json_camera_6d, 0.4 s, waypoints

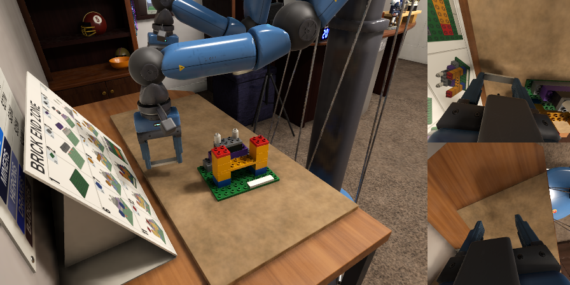R -177 -246 961, -10 86 49, 95 -6 30, 70. L -120 40 665, 4 84 54, 96 -17 21, 63. Base. Camera 446, -4 -84 -54
{"right": {"position": [-0.177, -0.246, 0.961], "rotation": [-0.289, -0.500, 0.817, 0.952, -0.058, 0.301], "gripper": 0.070}, "left": {"position": [-0.120, 0.040, 0.665], "rotation": [-0.267, -0.509, 0.818, 0.963, -0.175, 0.205], "gripper": 0.063}, "base": [0.000, 0.000, 0.000]}

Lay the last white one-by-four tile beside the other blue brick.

{"right": {"position": [-0.178, -0.246, 0.961], "rotation": [-0.288, -0.502, 0.816, 0.952, -0.057, 0.301], "gripper": 0.070}, "left": {"position": [-0.101, 0.073, 0.591], "rotation": [-0.262, -0.512, 0.818, 0.964, -0.177, 0.198], "gripper": 0.053}, "base": [0.000, 0.000, 0.000]}
